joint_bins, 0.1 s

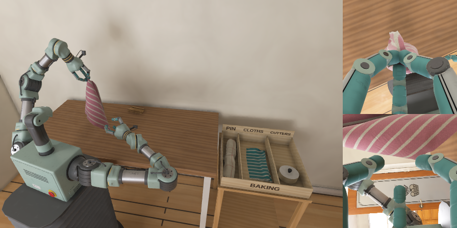R joints 75 76 -67 143 -80 11 24, 383 -108 1107, 38 93 -2, -54 20 -82, 46, tips 0 -30 146, 27 15 147, -28 16 147. L joints 140 19 -79 65 -122 137 -68, 478 88 1346, 44 -17 -88, 23 -93 30, 0, tips 0 5 147, 4 -4 148, -11 -7 146. Torso joints 266. Base. Camera -457 -853 1880, 77 32 -55, 38 -93 -2

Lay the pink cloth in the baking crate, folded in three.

124 125 133 124 143 135 122 68 128 131 127 123 125 126 132 126 126 127 130 131 129 130 126 125 16 128 128 128 128 128 128 128 128 128 128 128 128 128
